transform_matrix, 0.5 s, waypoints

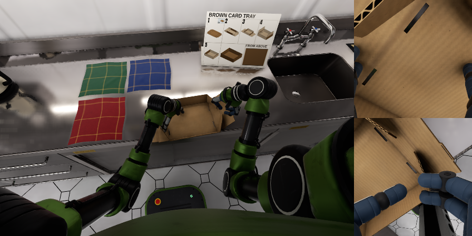R 457 -284 131, 9 1 -100, -56 -82 -6, 13, tips 0 -16 129, 12 14 131, -12 14 131. L 501 -51 17, 0 0 -100, 61 -80 0, 126, tips 0 75 146, 12 -73 147, -12 -73 147. Base. Camera 95 -12 773, 48 -7 -87, -15 -99 0
right matrix: 0.822 -0.563 0.092 0.457 -0.565 -0.825 0.006 -0.284 0.072 -0.057 -0.996 0.131; gripper: 0.013; thumb: 0.000 -0.016 0.129; index: 0.012 0.014 0.131; middle: -0.012 0.014 0.131
left matrix: 0.796 0.606 -0.002 0.501 0.606 -0.796 0.002 -0.051 0.000 -0.002 -1.000 0.017; gripper: 0.126; thumb: 0.000 0.075 0.146; index: 0.012 -0.073 0.147; middle: -0.012 -0.073 0.147
base: 0.000 0.000 0.000

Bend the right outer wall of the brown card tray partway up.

right matrix: 0.862 -0.499 0.093 0.524 -0.500 -0.866 -0.014 -0.199 0.088 -0.034 -0.996 0.132; thumb: 0.000 -0.015 0.129; middle: -0.012 0.014 0.130
left matrix: 0.811 0.586 0.003 0.535 0.586 -0.811 0.000 -0.005 0.003 0.002 -1.000 0.010; thumb: 0.000 0.072 0.147; index: 0.012 -0.074 0.147; middle: -0.012 -0.071 0.148
